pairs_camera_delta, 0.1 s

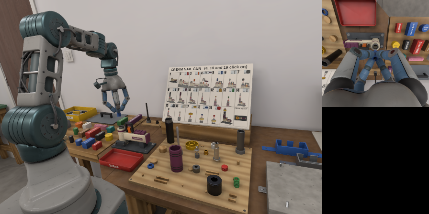R -205 7 881, 10 94 31, -32 -27 91, 14, tips 0 -17 157, 16 0 158, 0 16 157, -17 0 157. Base. Camera 446, -11 -94 -31

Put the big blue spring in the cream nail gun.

position x=+1 y=+9 z=+3 grip=-14 thumb thumb_x=+0 thumb_y=+7 thumb_z=-3 index index_x=-13 index_y=+0 index_z=-6 middle middle_x=+0 middle_y=-12 middle_z=-6 ring ring_x=+12 ring_y=+0 ring_z=-6
